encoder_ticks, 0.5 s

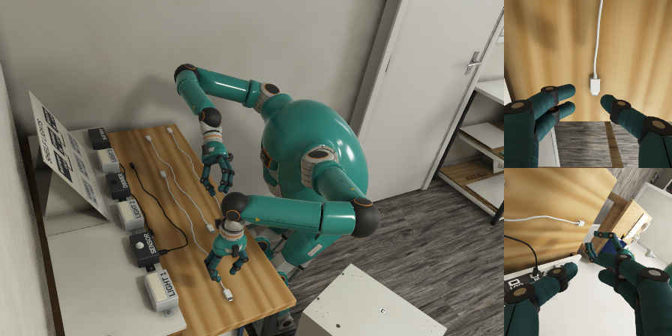R joints 128 42 -77 113 83 -33 -15, 404 210 202, 7 83 -56, -59 48 64, 23, tips 0 -21 145, 12 20 147, -12 20 147. L joints 111 110 -81 112 104 -84 33, 433 430 93, 2 0 -100, -100 -9 -2, 29, tips 0 23 145, 12 -23 146, -12 -23 147. Torso joints 359. Base. Camera 715 1143 985, -33 -75 -57, -94 32 13
3501,2530,1176,3332,2995,1668,1879,23,0,-21,145,12,20,147,-12,20,147,3309,3301,1130,3326,3235,1089,2420,29,0,23,145,12,-23,146,-12,-23,147,359,0,0,2048

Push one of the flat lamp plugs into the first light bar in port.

3502,2530,1176,3332,2995,1667,1879,24,0,-21,145,12,20,147,-12,20,147,3265,3330,1101,3347,3218,1157,2449,29,0,23,145,12,-22,146,-12,-23,147,359,0,0,2048
